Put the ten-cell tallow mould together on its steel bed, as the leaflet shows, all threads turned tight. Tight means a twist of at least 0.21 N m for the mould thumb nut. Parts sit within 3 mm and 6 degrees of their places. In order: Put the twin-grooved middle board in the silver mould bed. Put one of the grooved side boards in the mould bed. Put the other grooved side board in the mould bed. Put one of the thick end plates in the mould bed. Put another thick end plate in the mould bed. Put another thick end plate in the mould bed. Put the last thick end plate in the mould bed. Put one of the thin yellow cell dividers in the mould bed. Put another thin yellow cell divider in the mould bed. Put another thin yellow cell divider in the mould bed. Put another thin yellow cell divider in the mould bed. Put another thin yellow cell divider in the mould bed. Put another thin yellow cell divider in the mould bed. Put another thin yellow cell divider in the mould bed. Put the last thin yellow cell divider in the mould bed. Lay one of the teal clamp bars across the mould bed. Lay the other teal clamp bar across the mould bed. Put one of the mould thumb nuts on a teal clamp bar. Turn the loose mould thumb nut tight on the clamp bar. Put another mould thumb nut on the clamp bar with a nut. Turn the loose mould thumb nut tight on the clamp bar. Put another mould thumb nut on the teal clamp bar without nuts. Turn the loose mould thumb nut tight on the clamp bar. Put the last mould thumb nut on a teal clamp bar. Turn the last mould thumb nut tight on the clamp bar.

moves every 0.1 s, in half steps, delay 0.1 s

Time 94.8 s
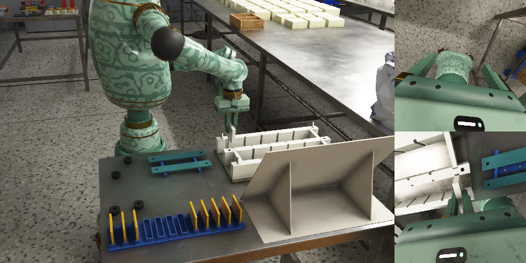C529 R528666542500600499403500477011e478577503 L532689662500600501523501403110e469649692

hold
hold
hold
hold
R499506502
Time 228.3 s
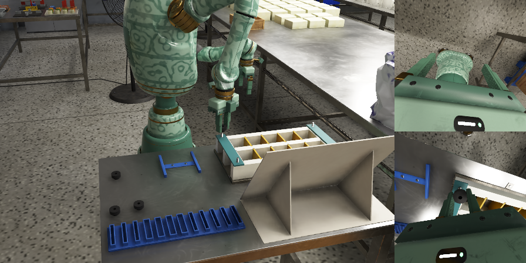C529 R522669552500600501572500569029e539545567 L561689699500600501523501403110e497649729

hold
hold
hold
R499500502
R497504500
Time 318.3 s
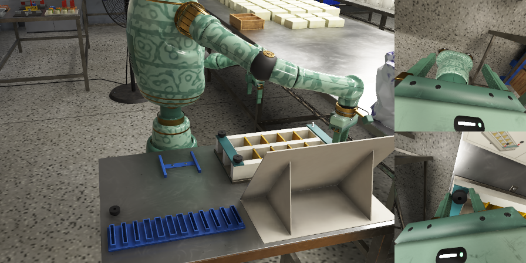C529 R621675529500600499434499425042e551603536 L569689671500600501524501403110e505649701

R500498500500396500500
R500500500500398500500
R500500500502398501500
R498498499502396501500
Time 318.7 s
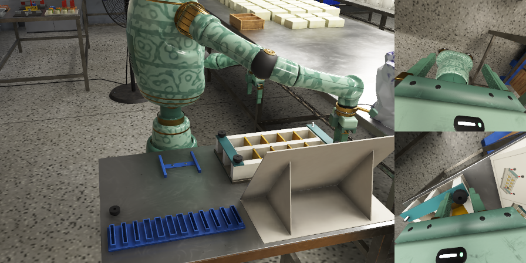C529 R621675530500600499508499400042e551602536 L569689671500600501524501403110e505649701

R497498500500396500500
R499498502501396498500
R500498500501398498500
R500500500500398500500
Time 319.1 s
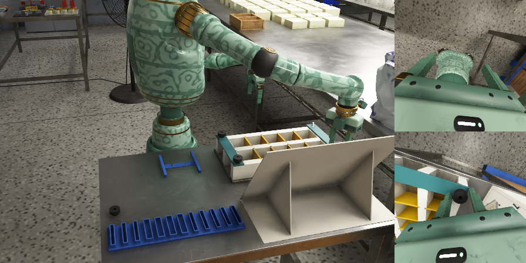C529 R621675530500600500577500436042e552600535 L569689671500600501524501403110e505649701

R500500500500396500500
R500498500500396500500
R498498499500398500500
R498498499500400500500
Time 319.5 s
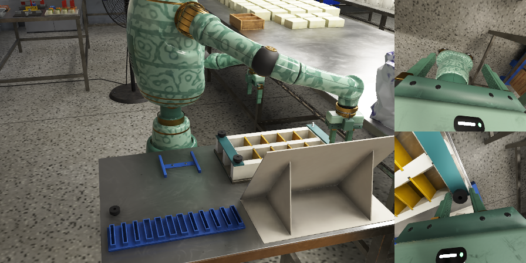C529 R621675529500600500599500510042e552599535 L569689671500600501524501403110e505649701

R500498500500418500500
R500498503500446500479
R499500502499492502500
R497500500499536502500
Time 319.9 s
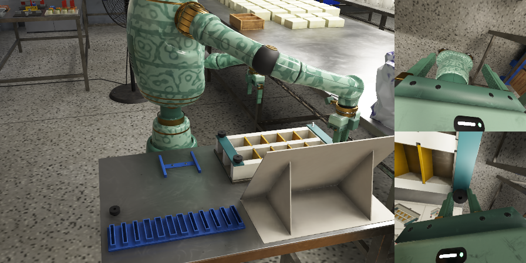C529 R621675529501600500582500558031e552598535 L569689671500600501524501403110e505649701

R497500500500572500500
R497500500500594500500
R497500500500602500500
R497500500500604500500e499514502
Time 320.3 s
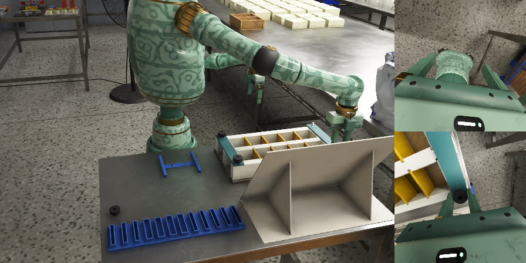C529 R621675529500600499600500504030e552599535 L569689671500600501524501403110e505649701

R497500500500604500500
R499500502500604500500
R499500502500604500500
R500500500500604500500
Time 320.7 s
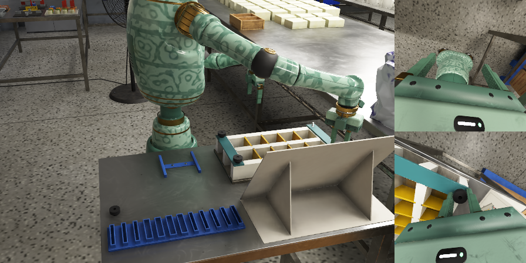C529 R621675529500600499572500431030e552601536 L569689671500600501524501403110e505649701

R500500500500604500500
R500500500500602500500
R500500500500604500500
R500500500498604499500
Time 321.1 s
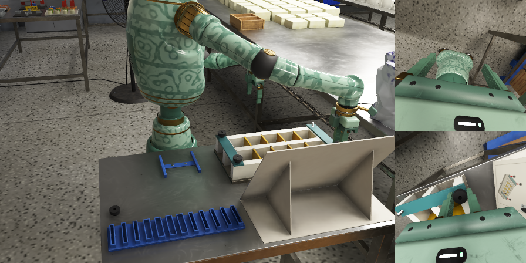C529 R621675530500600500501500400030e552602536 L569689671500600501524501403110e505649701

R500500500498604499500
R500500500500602500500
R500500500500602500500
R501500498498604499500
